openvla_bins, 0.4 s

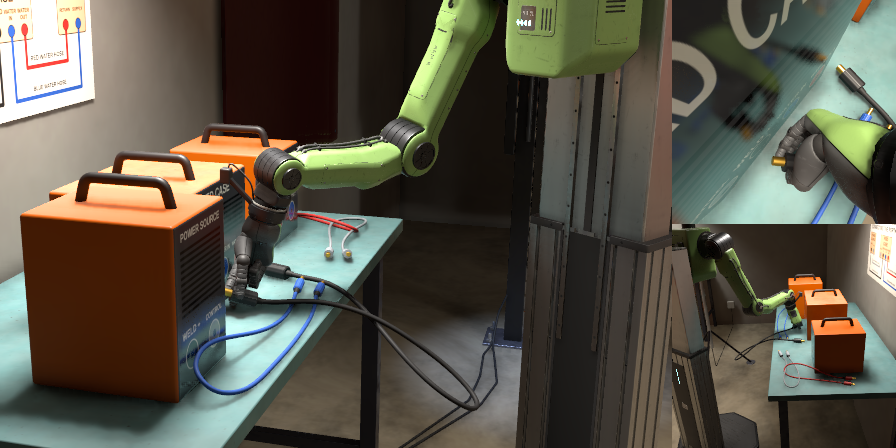R -179 116 1640, -33 86 -39, -5 39 92, 11, tips -3 35 120, 22 55 123, 8 66 126, -10 43 55. Base. Camera 588, 1 -96 -27

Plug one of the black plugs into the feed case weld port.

128 131 129 128 127 128 0 126 128 128 128 127 128 128 129 129 128 128 128 128 128 128
